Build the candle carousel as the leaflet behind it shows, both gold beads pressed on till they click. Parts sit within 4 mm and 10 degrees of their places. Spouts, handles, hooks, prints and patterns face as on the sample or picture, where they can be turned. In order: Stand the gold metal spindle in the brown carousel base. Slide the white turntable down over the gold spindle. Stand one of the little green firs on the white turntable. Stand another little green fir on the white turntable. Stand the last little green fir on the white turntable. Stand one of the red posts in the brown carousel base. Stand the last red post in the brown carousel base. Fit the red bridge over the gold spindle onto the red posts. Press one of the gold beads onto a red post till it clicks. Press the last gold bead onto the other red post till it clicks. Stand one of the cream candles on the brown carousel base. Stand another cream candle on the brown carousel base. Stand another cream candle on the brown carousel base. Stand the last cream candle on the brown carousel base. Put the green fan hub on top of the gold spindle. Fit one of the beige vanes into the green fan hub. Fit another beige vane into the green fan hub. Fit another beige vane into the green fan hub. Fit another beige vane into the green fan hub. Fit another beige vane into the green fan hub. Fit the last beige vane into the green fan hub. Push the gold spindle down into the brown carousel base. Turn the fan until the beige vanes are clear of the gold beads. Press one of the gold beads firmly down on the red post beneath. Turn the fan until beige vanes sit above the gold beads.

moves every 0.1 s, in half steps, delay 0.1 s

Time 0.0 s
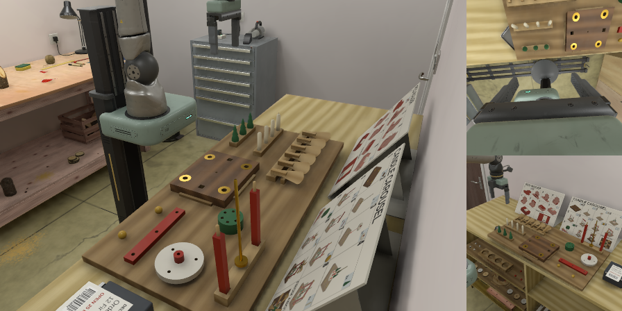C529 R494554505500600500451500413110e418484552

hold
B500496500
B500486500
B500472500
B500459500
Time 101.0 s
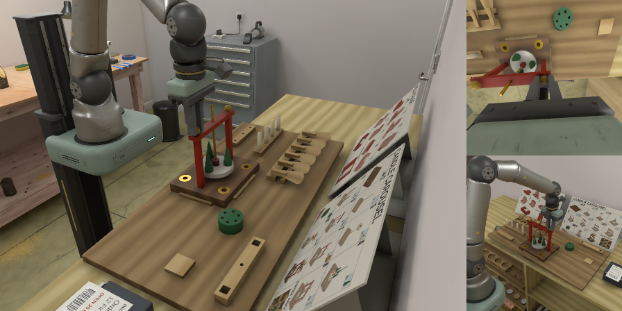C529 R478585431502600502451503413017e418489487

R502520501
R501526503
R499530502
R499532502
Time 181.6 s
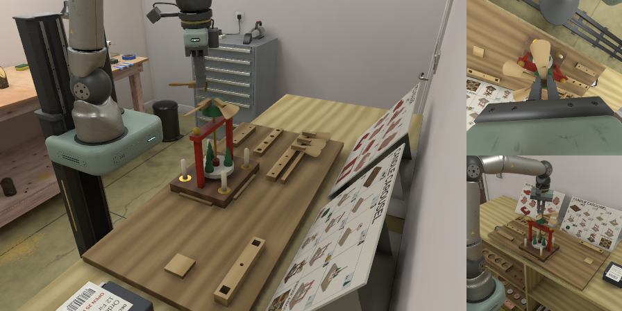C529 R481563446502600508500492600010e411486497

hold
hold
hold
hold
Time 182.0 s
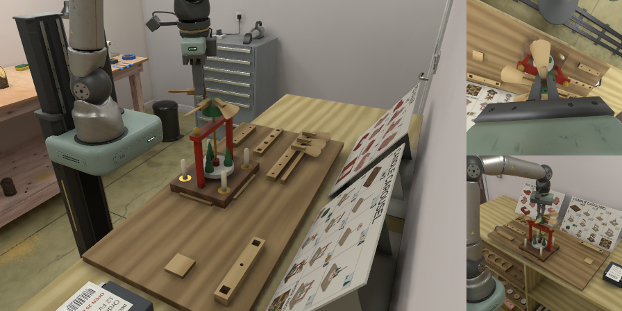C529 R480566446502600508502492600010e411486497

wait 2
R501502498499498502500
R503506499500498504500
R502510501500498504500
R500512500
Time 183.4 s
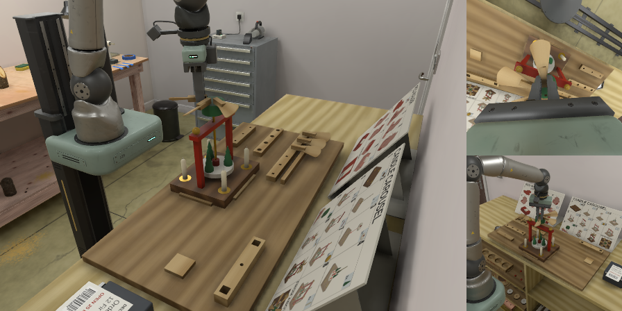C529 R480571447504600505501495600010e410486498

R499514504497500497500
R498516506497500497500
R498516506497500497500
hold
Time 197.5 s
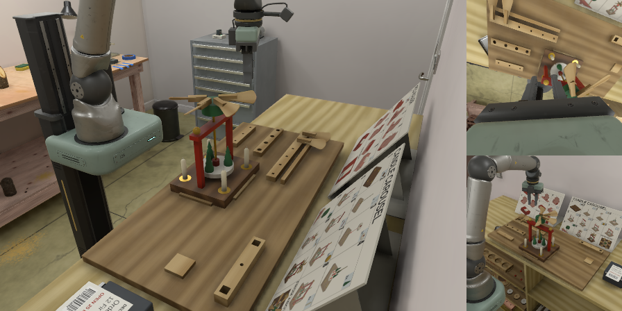C529 R509564462501600503487503401028e424490491

R573562553500518500500
R574566551500518500500
R573568549501518498500
R571568548501518498500
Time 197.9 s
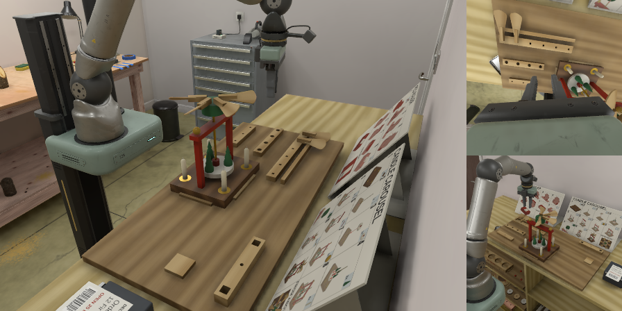C529 R527579475501600502471503404028e439497491

R570568546500520500500
R570570546500518500500
R568574545501516498500
R561580542501516498500
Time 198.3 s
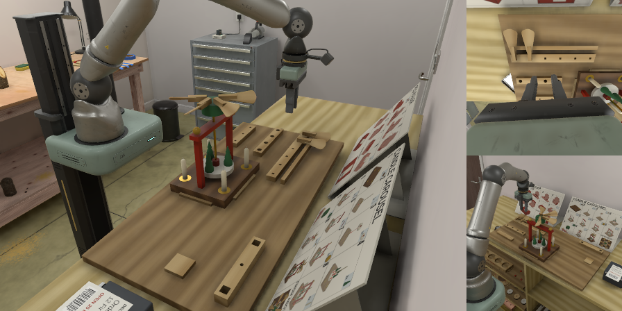C529 R543595485501600503458503409028e454507493

R550582535500514500500
R532570522500508500500
R513550510
R504526501
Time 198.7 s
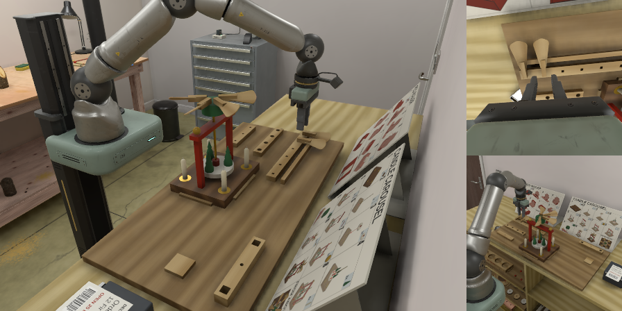C529 R552611492501600503450503413028e467519495

hold
hold
hold
hold
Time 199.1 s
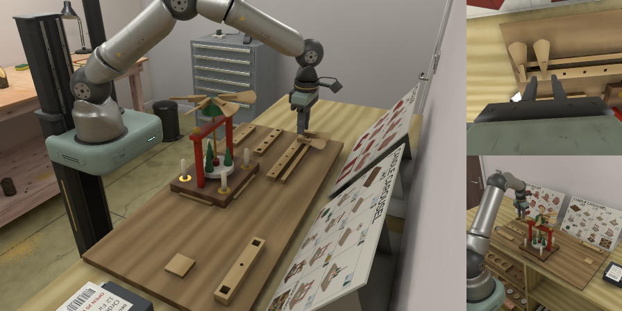C529 R552613492501600503450503413028e468520495

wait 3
R500518500
R499536502
R499542502498502499500
R500534500
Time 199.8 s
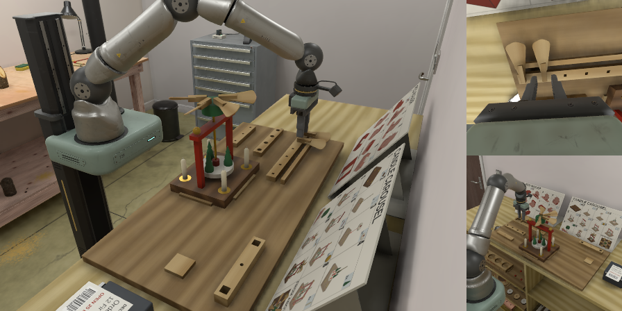C529 R552617492501600503450503413028e469522495

R500520500
hold
hold
R500498500500500500472
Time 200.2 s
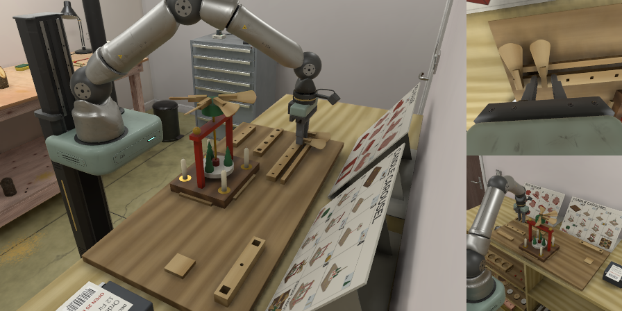C529 R552622492502600502449502414028e470523496

R500500500
hold
hold
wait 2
R498474499500498500500
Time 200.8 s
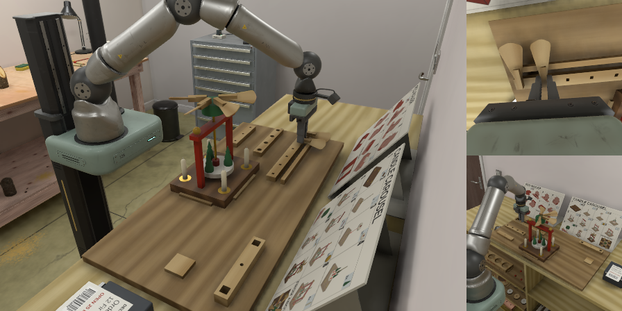C529 R552621492502600502449502414010e470523496

R495448496500496500500
R477428487501486498500
R462422476500474500500
R451426467500466500500
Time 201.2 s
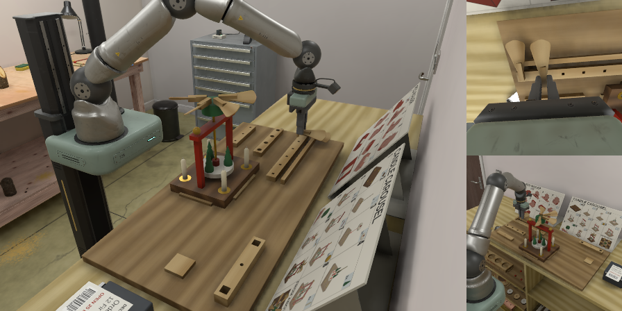C529 R551614491502600502452503412010e465518495

R448440468500462500500
R446448468500462500500
R448448468498462499500
R449450466498462499500
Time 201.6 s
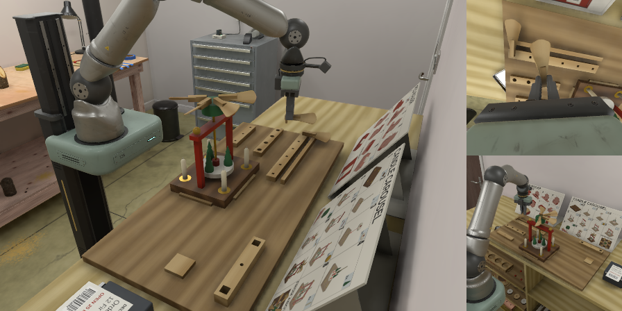C529 R539598484502600503480503402010e453507491

R449452466500462500500
R447454466500462500500
R446456468500462500500
R448456468500462500500
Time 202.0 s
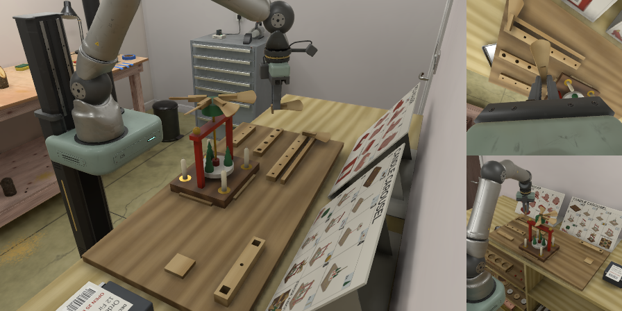C529 R527587476503600503509502400010e441499488

R449456466500462500500
R449456466500462500500
R448456468500462500500
R449458466500462500500
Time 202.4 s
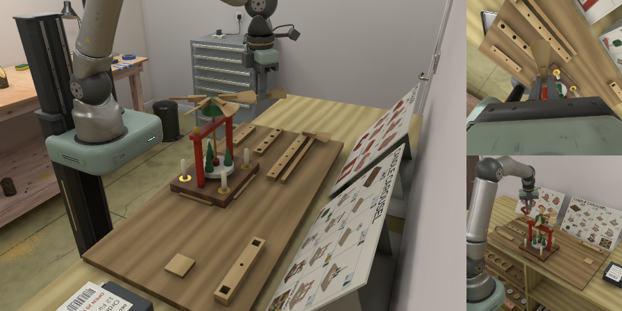C529 R517578470502600503534502406010e430493487

R449458466500460500500
R451460467501460498500
R451462467501462498500
R449464466500462500500
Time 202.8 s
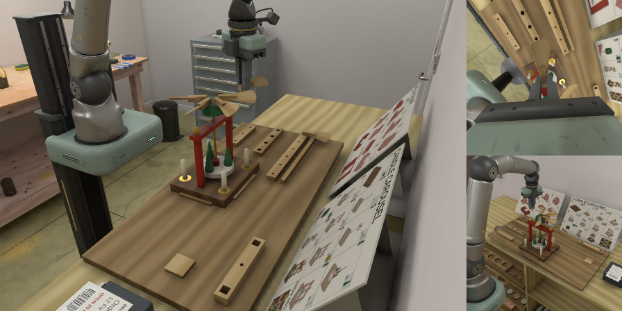C529 R505568462502600504563502423010e420489489

R451468467500462500500
R454478471500466500500
R460492475500470500500
R474514483500478500500
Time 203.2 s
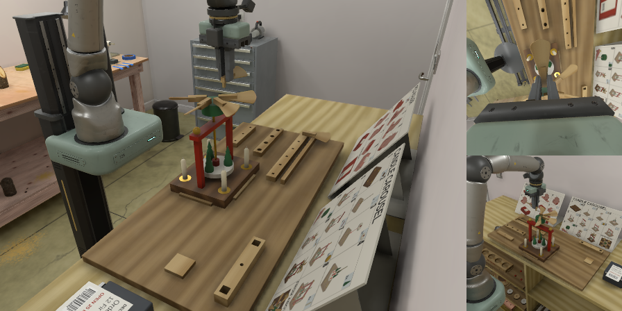C529 R494561455502600505582501443010e413487491

R489530491500488500500
R495524496
hold
hold
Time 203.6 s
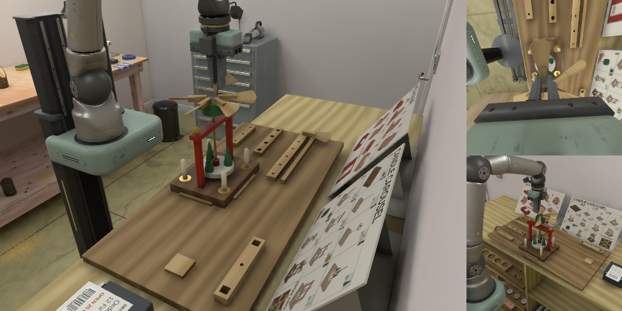C529 R490565452501600505588501452010e411486491

hold
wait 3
R502504501
R502508501503500499500
R503510499
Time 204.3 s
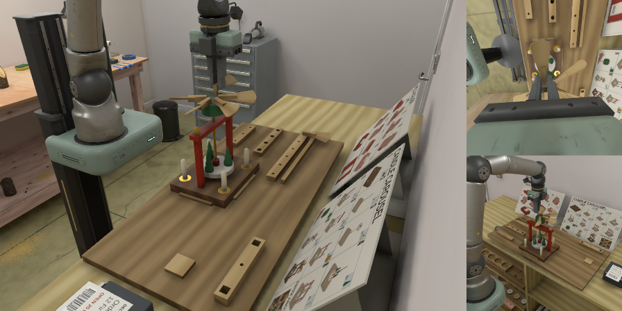C529 R490566452501600505588501452010e411487491

R501510498
R500512500
R499512502
R500510504497502501500
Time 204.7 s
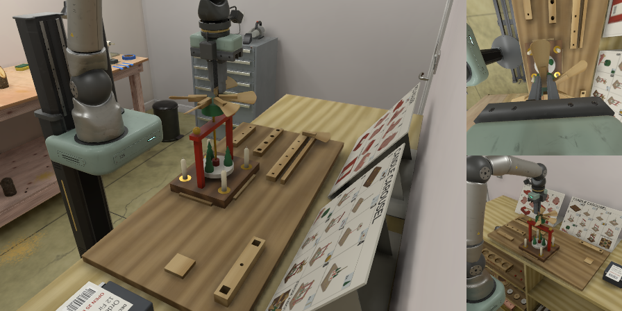C529 R490568452502600506588501452010e412487490

R500512504495502502500
R499514504495500502500
R499514504495500502500
R499514504495500502500
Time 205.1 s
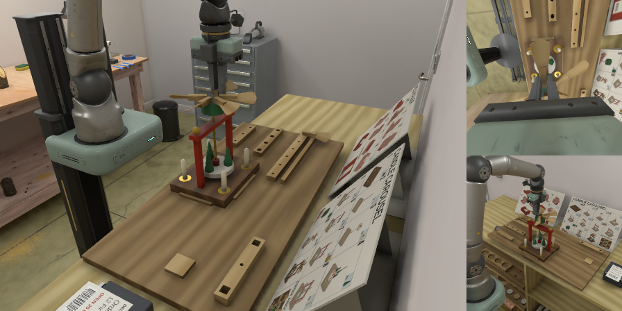C529 R490570453501600503587501451010e412487491

R500514506495500502500
R498514506493500501500
R499516504495500502500
R499516502497502501500
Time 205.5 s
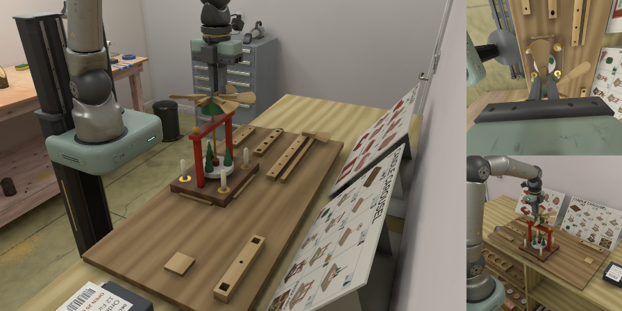C529 R490571454500600499587500451010e412486492

hold
hold
hold
R499504497513500494500
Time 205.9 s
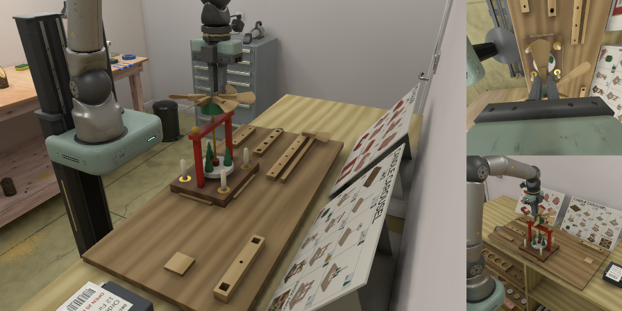C529 R490571454499600496587499451010e412486492

R499494497521500491500
R500494496513500494500
R502498501500500500500
R503500499
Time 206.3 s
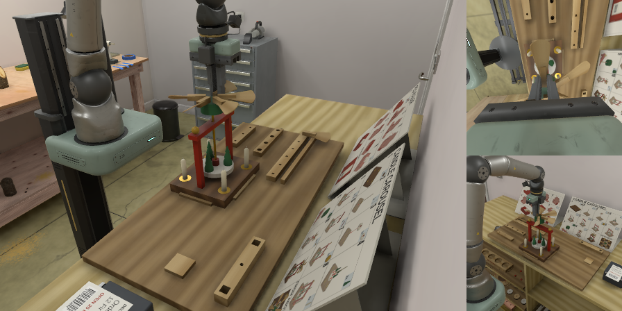C529 R490570454503600505587500451010e411486491

R501500496499500502510
R500500496500500500505
hold
hold
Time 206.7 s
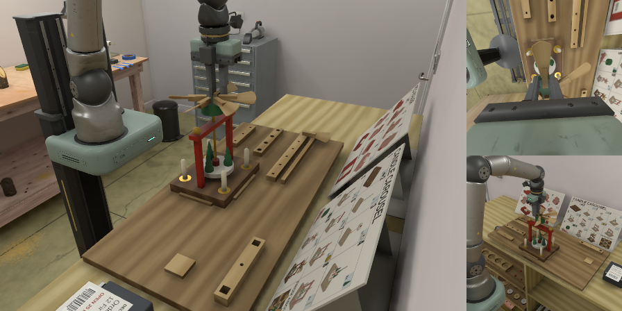C529 R490570453502600503587500451018e412486491

hold
hold
hold
R500478500
R503456503500502500500
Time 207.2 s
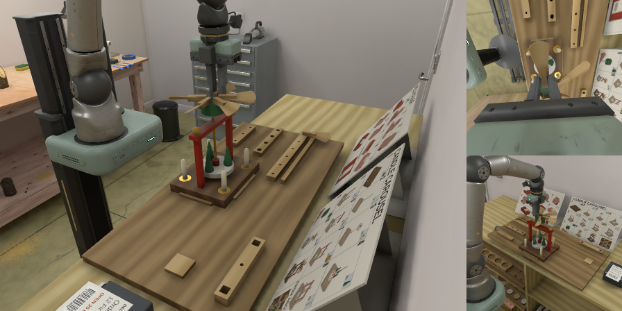C529 R490570453502600503587500451015e411486491

R514452512500510500500
R528462522500518500513
R543478532499526502500
R553492541501532503500
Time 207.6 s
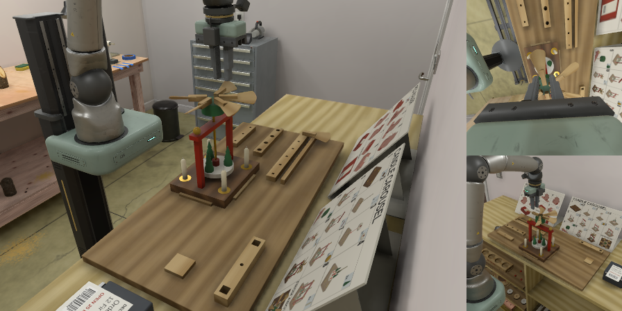C529 R494560457503600503582499442028e411486492

R556506542501536503500
R556512542500536500500
R556518542500536500500
R555524540500536500500
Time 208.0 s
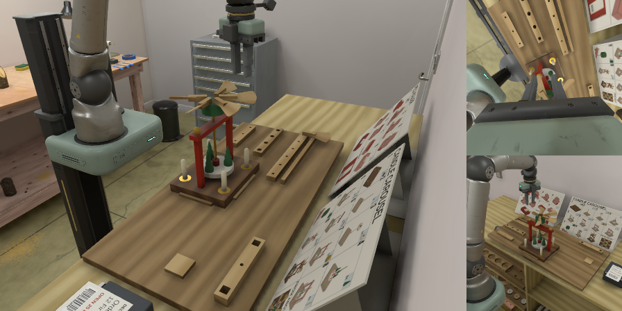C529 R507562466502600502563500423028e419488490

R553530539500536500500
R553534539500536500500
R554540537500536500500
R552542536502536501500
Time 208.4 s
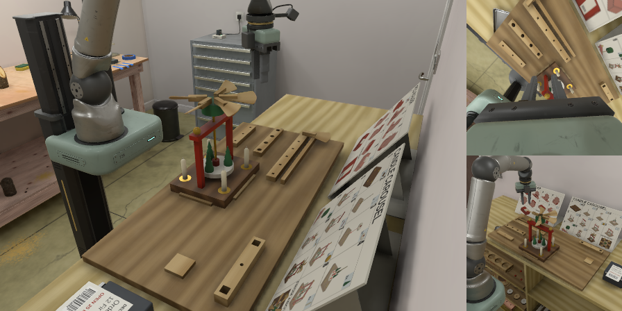C529 R519569475502600502540501408028e429492489

R552542538502536501500
R554542537500536500500
R552544536500536500500
R550544537500536500500
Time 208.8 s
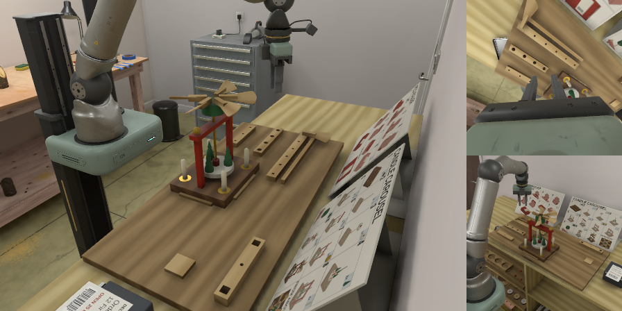C529 R530578483502600502513501401028e440497490

R552544538500536500500
R554546537502536501500
R552548536502536501500
R552550536500536500500
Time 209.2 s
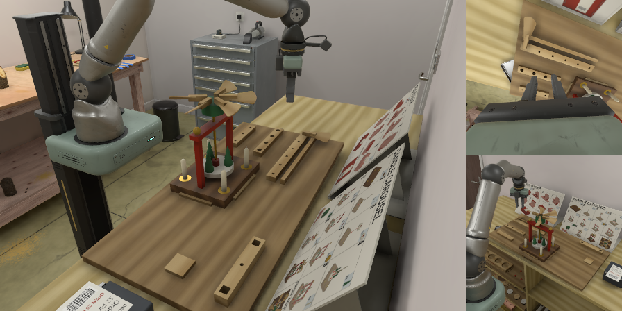C529 R540587490501600502489502401028e452505492

R552552538500534500500
R552556536502534501500
R549562535503534499500
R544570531501530498500
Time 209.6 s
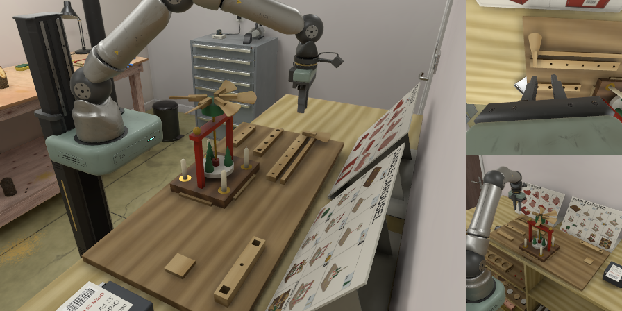C529 R553600499501600502460503408028e464516497

R529562520500518500500
R513548510500508500500
R504526501
hold
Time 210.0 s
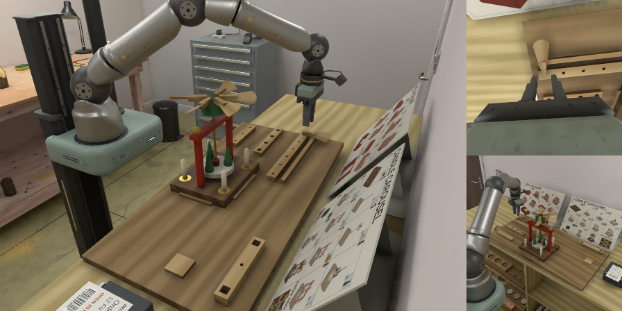C529 R558612503501600502449503414028e471525500

hold
hold
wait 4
R499518502
R499536502
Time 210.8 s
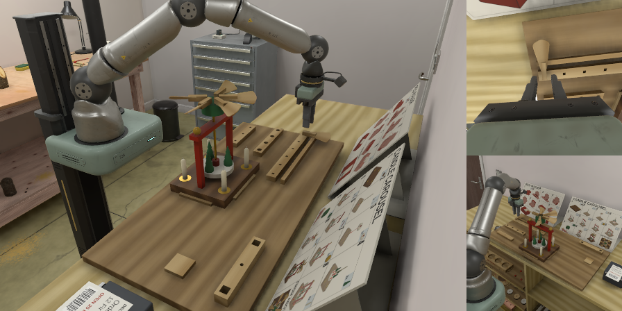C529 R558613503502600502449503414028e472525500

R499542502
R499534502
R499520502
hold
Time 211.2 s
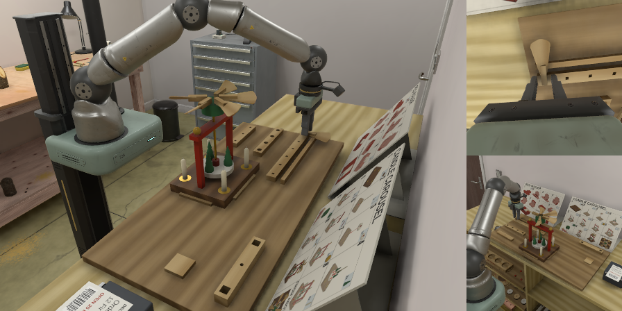C529 R558620503502600502449503414028e473528500

hold
R500498500500502500472
hold
R500500500
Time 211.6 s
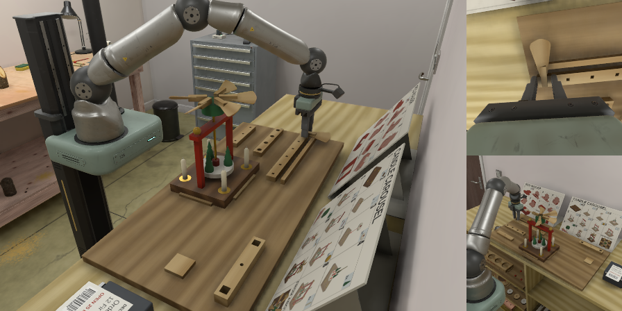C529 R558621503502600502449503414016e474528500

hold
hold
hold
R499474497500498500500
R495448496500494500500
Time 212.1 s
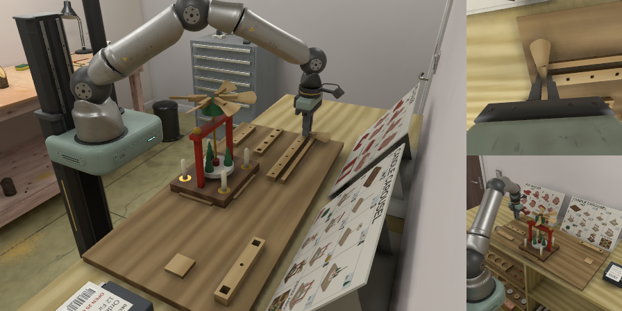C529 R558621503501600502448503414010e474528500

R484432487500484500500
R473434476500472500500
R466442471499464502500
R464450472499462502500
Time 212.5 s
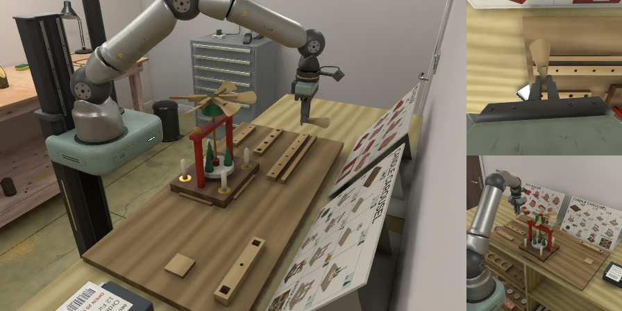C529 R554606499502600502462503407010e468521498

R466458473499462502500
R464460471499462502500
R464462471499462502500
R466462473500462500500
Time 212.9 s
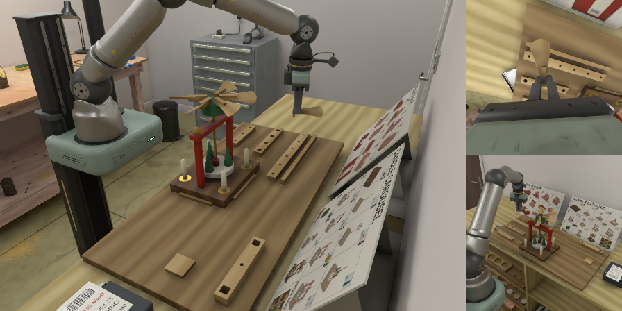C529 R546597493500600502491502400010e461513493

R466462471500462500500
R466464471498462499500
R464466471498462499500
R464466472499462502500
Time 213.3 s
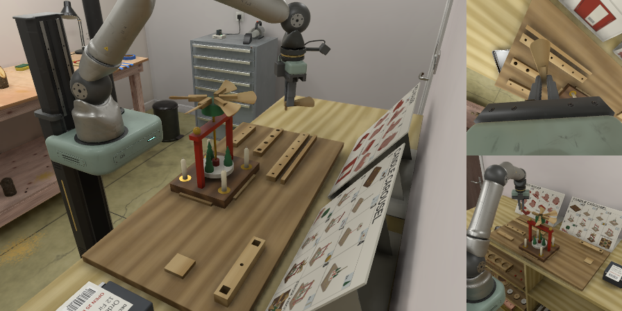C529 R539589487500600501520501402010e453506490

R466466473499462502500
R467466474500462500500
R464468472500462500500
R464468471500462500500
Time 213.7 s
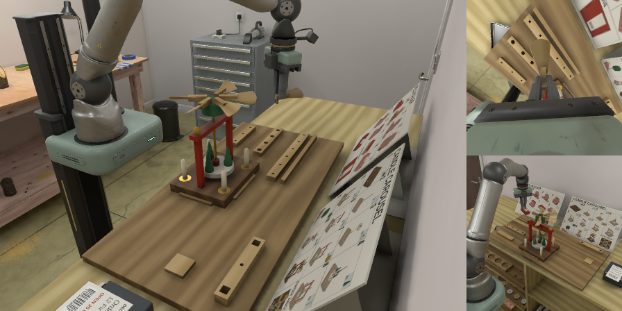C529 R531581481500600501548501412010e445501487

R466468471497462501500
R468468472498460499500
R466468471500462500500
R464468471500462500500
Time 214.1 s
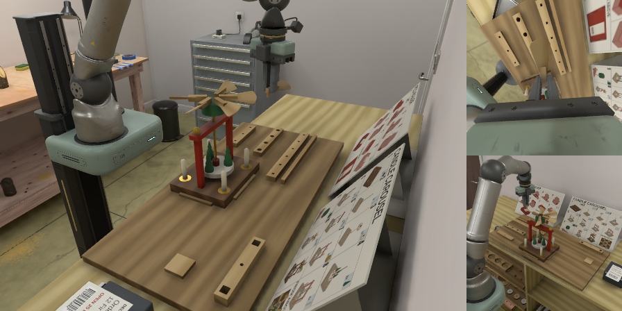C529 R523575475500600500571500430010e437497485

R466470473500462500500
R466470473500462500500
R466470473500462500500
R466474473500462500500
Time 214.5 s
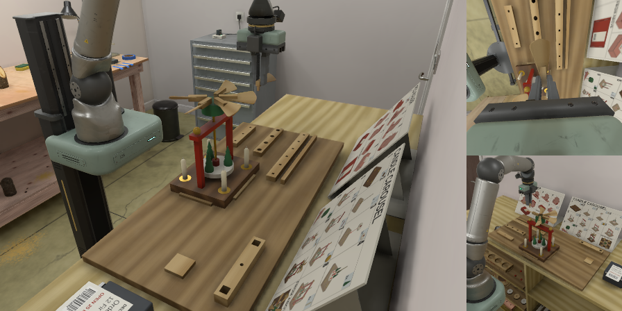C529 R516568469500600500589500453010e429493485

R465476475500462500500
R463476474498462499500
R460478475498462499500
R460482477500462500500
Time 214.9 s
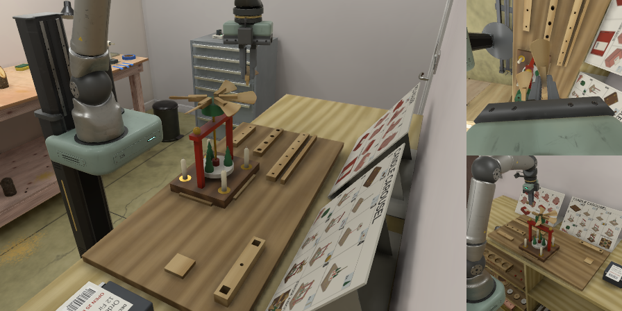C529 R507562463501600499598499481010e422490486

R461484478500462500500
R459486479500462500500
R459490479500462500500
R458494481500462500500
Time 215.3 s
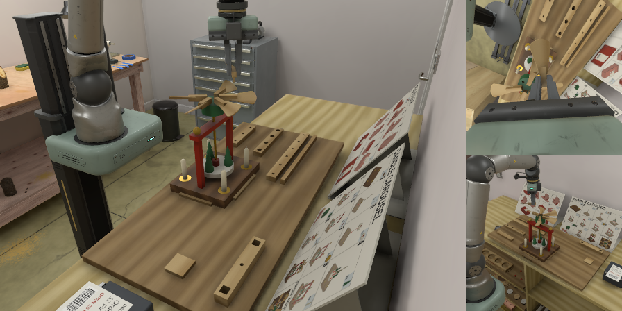C529 R500559459501600499600499506010e414488489

R455496482500462500500
R454500481500462500500
R455510484502462501500
R460518488502466501500
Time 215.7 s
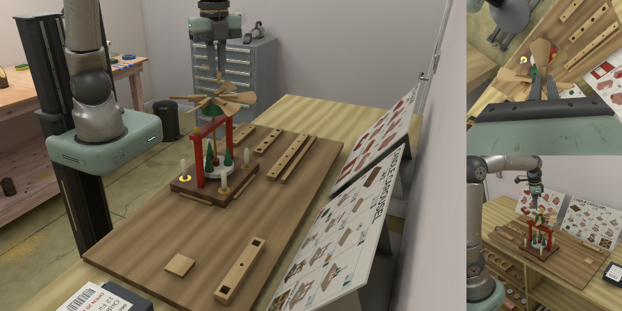C529 R489559454502600500592498538010e408486493

R471530492500476500500
R484538496500486500500
R494526498500494500500
hold
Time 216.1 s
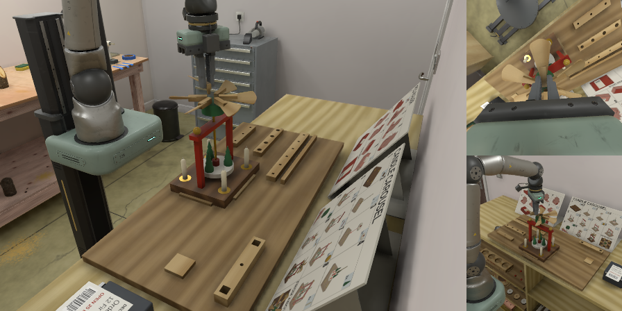C529 R483565453502600501585498552010e405485495

hold
R500500500
hold
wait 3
R500502500502498501500
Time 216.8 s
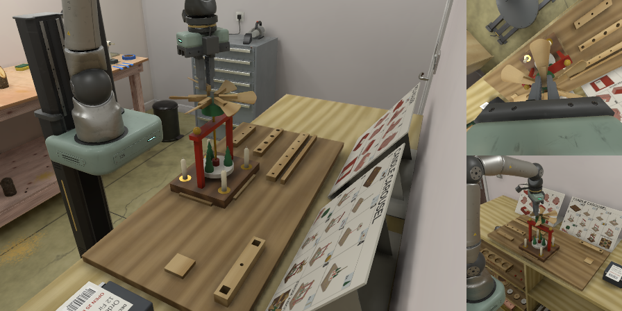C529 R483566453502600501585498553010e405485495

R503506499503498503500
R503510497
R501512498501500503500
R497510501
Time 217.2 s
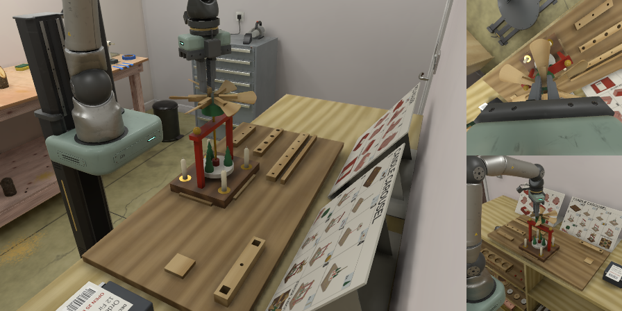C529 R484567452500600502585499553010e407485493

R499510502498500499500
R499512502497500497500
R499512504497500497500
R497512503497500497500
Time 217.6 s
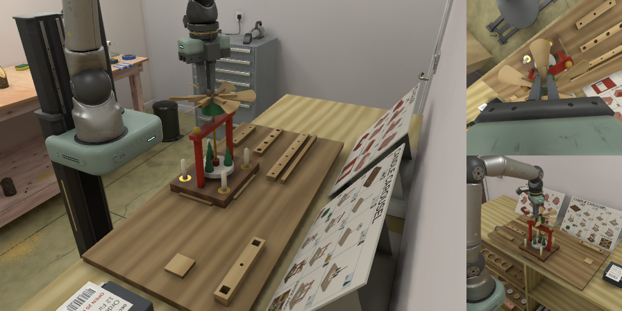C529 R483569453501600501585499553010e406485493

R499512504497500497500
R498512506497500497500
R499514504497500497500
R496514505497500497500
